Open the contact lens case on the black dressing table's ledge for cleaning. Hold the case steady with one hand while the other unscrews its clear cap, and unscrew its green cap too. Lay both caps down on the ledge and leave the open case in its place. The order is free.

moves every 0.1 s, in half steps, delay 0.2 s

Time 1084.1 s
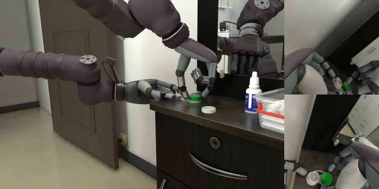C512 R534537414502599514598496517018t515518639i515566641m507535580r491532570l478531562e439456342 L523539424578512439439500421017t515481639i515435641m507465580r491468570l478468563e375513426

hold
Rt500504500i500495500
hold
R497498500t500504500i500495500
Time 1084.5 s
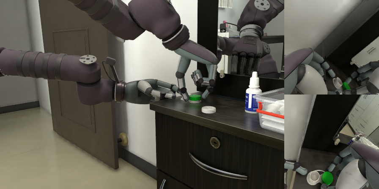C512 R535538414502599515598495517017t515518639i515565641m507535580r491532570l478531562e439457342 L523539424578512439439500421017t515481639i515435641m507465580r491468570l478468563e375513426

Rt500500501i500499499
Rt500505499i500494498m500500498r500500499l500500499
Rt501511498i501489496m500500496r500500496l500500497
Rt501514497i502486496
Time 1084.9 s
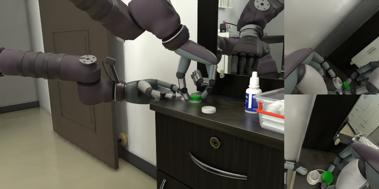C512 R534538414502599515598495517014t515520640i515562640m507535580r491532570l478531562e439457342 L523539424578512439439500421017t515481639i515435641m507465580r491468570l478468563e375513426

Rm500500496r500500496l500501497
Rt501514497i502486496m500500496r500501496l500501497
Rm500500496l500501497
Rm500500496r500501497l500501497
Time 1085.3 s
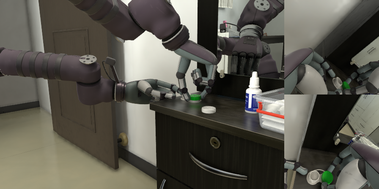C512 R534538414502599515598495517011t515521639i516561640m507535575r491532565l478532559e439457342 L523539424578512439439500421017t515481639i515435641m507465580r491468570l478468563e375513426

Rm500500496r500501497l500501497
hold
Rm500501497r500501497l500501497
hold
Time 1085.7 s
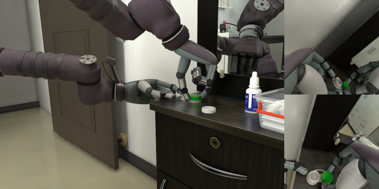C512 R534538414502599515598495517011t515522639i516561641m507535570r491534561l478533555e439457342 L523539424578512439439500421017t515481639i515435641m507465580r491468570l478468563e375513426

hold
R497496500500496500500i500486495m500502498r500502499l499502499
R496496502500492500500
R493496502500486500500
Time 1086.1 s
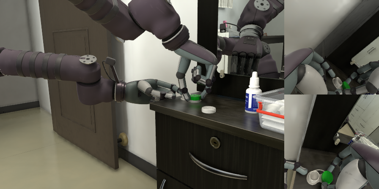C512 R534538414502599515598495517012t515522639i516561641m507536567r491535558l478535552e439457342 L523539424578512439439500421017t515481639i515435641m507465580r491468570l478468563e375513426

R492498503500482500500
R492498503500480500500
R493498505500480500500
R490496508500480500500
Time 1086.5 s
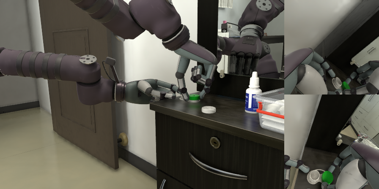C512 R534538414501599514597496524013t515522639i514561640m507538566r491536558l477536552e440456341 L523539424578512439439500421017t515481639i515435641m507465580r491468570l478468563e375513426

R488496508500482500500
R484496512
R481498512
R484498512500496500500
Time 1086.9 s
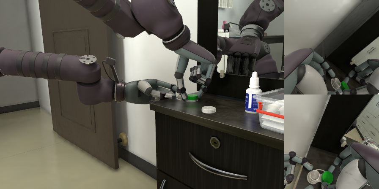C512 R532538415499599514594496535013t515522639i514561640m507538566r491536558l477536552e441456338 L523539424578512439439500421017t515481639i515435641m507465580r491468570l478468563e375513426

R489498506
hold
hold
L500498500
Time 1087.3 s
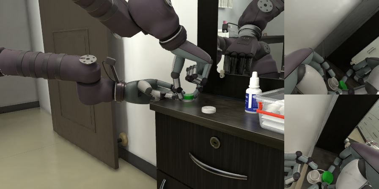C512 R530538417499599514593496537013t515522639i514561640m507538566r491536558l477536552e441456338 L523539424578512439439500421017t515481639i515435641m507465580r491468570l478468563e375513426

L501498499t500494500i500506500
Lt500498500i500502499
Lt500492499i500508498m500500498r500500498l500500498
Lt500497500i500505500m499500500r500500499l500500499
Li500499501
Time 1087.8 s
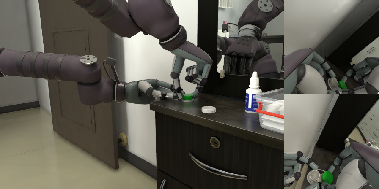C512 R530538417499599514593496537013t515522639i514561640m507538566r491536558l477536552e441456338 L524539424578512439439500421012t515478639i515438640m507465580r491468570l478468563e375514426

Lt500497500i501504499m500501500
Rt500514497 Lt501489497i502511495m500500496r500499497l500499498
Lt501483495i502519492r500500496l500500497
Lm500500496r500500496l500499497
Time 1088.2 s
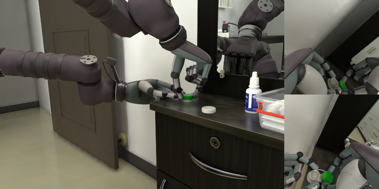C512 R530538417499599514593496537013t515522639i514561640m507538566r491536558l477536552e441456338 L524539424578512439439500421009t515476639i516439641m506465580r491468569l478468562e375514426

Lt501483495i501518493m500500496r500499496l500499497
Ll500499497
Lt501483496m500500496r500499497l500499497
Lm500500496r500499497l500499497
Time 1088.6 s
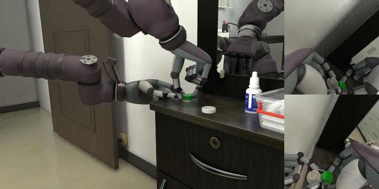C512 R530538417499599514593496537013t515521639i514560640m507538566r491536558l477536552e441456338 L524539423578512439439500421006t515474639i515440640m506465574r491467564l478467558e376514426

hold
Lm501499496r500499497l500499497
hold
Lr500499498
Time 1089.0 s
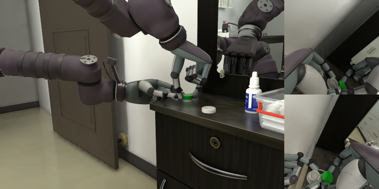C512 R530538417499599514593496537013t515521639i514560640m507538566r491536558l477536552e441456338 L524539423578512439439500421007t515474639i514441639m506465569r491466561l478466555e376514426

Lm500498498r500498498l499499499
hold
hold
R499496499500492500500
R499496499500484500500
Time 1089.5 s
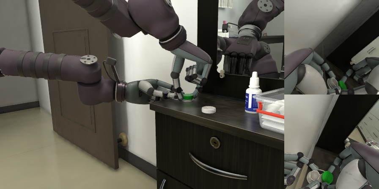C512 R530538417499599514593496537013t515521639i514560640m507538566r491536558l477536552e441456338 L524539423578512439439500421008t515474639i514441639m507462565r491463557l477464552e376514426

R500496500500472500500
R500498500500462500500
R500498500500456500500t498514497
R500498500501452499500
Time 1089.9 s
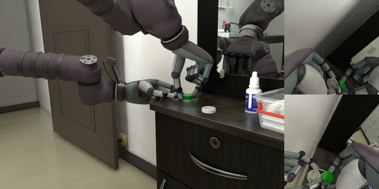C512 R530538417497599514589496546013t516522639i514560640m507538566r491536558l477536552e443457336 L524539423578512439439500421008t515475639i514441639m507462565r491463557l477464552e376514426

R500496500501452499500
R500496500500454500500
R500496500500456500500
R500496500500460500500
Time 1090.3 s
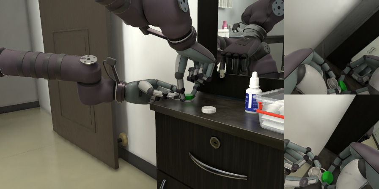C512 R530538417494599512572496569013t515522639i514561640m507538566r491536558l477536552e451460329 L524539423578512439439500421008t515475639i514441639m507462565r491463557l477464552e376513426

R499496499501466501500
R499496499501472501500
R499498499
R499498499500490500500
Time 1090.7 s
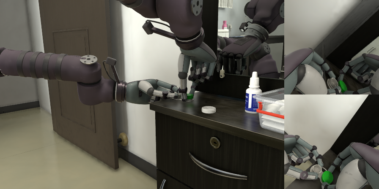C512 R530538417492599511559496581013t515522639i514561640m507538566r491536558l477536552e455464327 L524539423578512439439500421008t515475639i514441639m507462565r491463557l477464552e376513426

hold
hold
hold
Rt499511498i502490497
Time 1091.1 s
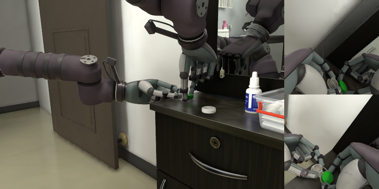C512 R530538417491599511554496584013t514522639i514561640m507538566r491536558l477536552e457466326 L524539423578512439439500421008t515475639i514441639m507462565r491463557l477464552e376513426

Rt500504499i501496499
Rt500499500i500501500
Rt500497500i499503500
Rt499496500
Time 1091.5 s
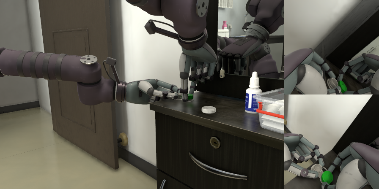C512 R530538417491599511554496584014t515521639i515562641m507538566r491536558l477536552e458466326 L524539423578512439439500421008t515475639i514441639m507462565r491463557l477464552e376514426

Lt501481495i503518494
Rt500499500i500502500m500499505r500498504l501498503
Ri501501500m500498509r500498506l501497506
Rm500497509r500498506l501497508
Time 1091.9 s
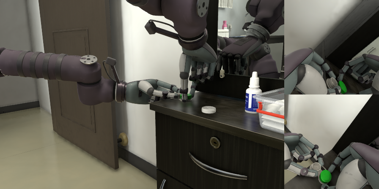C512 R530538417491599511554496584019t514518639i514564641m507538566r491536558l477536552e458466326 L524539424578512439439500421007t515474639i515442640m507462565r491463557l477464552e375514426

Rm500499507r500499507l500498507
R497498500500502500500m500500505r500498506
R497496500500512500500m500500504l500499503
R497496497501524499500r500499502
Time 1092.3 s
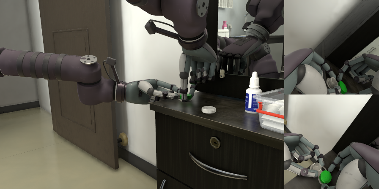C512 R530538417491599511554496584017t515518639i515565641m507535577r491533568l478532561e458466326 L524539424578512439439500421007t515474639i516441640m507462565r491463557l477464552e375514426

R497496497501538499500r500500501
R497496497500548500500
R496498499500554500500
R496496499500558500500
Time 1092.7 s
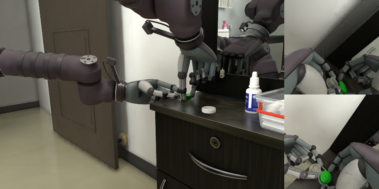C512 R530538417493599512568496574017t515518639i515565641m507535580r491532570l478531563e453462328 L524539424578512439439500421007t515474639i516441640m507462565r491463557l477464552e375514426

R496496499501558499500
R497496500501558499500
R497496500500552497500
R497496500499542499500t501500500i500494500e468492538
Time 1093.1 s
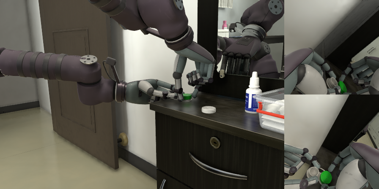C512 R530538417496599514587496549018t514518639i515565641m507535580r491532570l478531563e444457334 L524539424578512439439500421007t515474639i516441640m507462565r491463557l477464552e375514426

R497496500499528499500
Ri500498500
Rt501505500i501498499m500500499r500500499l500500499
Rt501510499i501494497m500500497r500501497l500501497
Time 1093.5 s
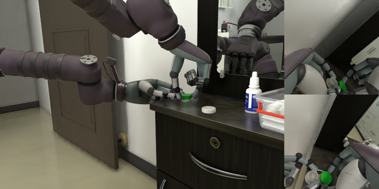C512 R530538417500599514595496532016t515517639i515560641m507535579r491532570l478531563e440456339 L524539424578512439439500421007t515474639i516441640m507462565r491463557l477464552e376513426

Rt501514498i501489496m500500496r500500496l500500497
Rm500500496r500500496l500500497
Rt502514497i501489496m500500496r500501496l500501497
Rm500500496r500501497l500501497 Lt503482495
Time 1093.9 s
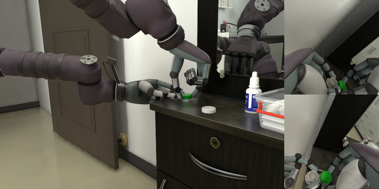C512 R530538417500599514595496531012t514520640i515559639m507535576r491533566l478532559e440456339 L524539424579512439439500421007t515473639i516441640m507462565r491463557l477464552e376513426

Rm500500496r500501497l500501497
Rm500500496r500501497l500501497
Rt501511498i501493498m500500496r500501497l500501497 Lt501486496i501515494
R499496501501498499500t501508499i500495500m500501497r500501497l500501497 Lt501487496
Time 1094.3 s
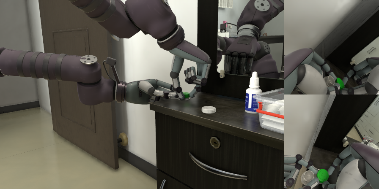C512 R530538417500599514595496531003t515526638i516553637m507535571r491534562l478533556e440456339 L524539424579512439439500421000t516468638i516446639m507462565r491463557l477464552e376513426

R497498503500486500500t501506499i500496500m500501498r500501497l499501498
R499498501500468500500t502504500i500497500m500502498r500501498
R499498501501448501500t501503500i500498500r500501498l499502499
R499496501501432501500t501499501i500504501r500501500l500501500
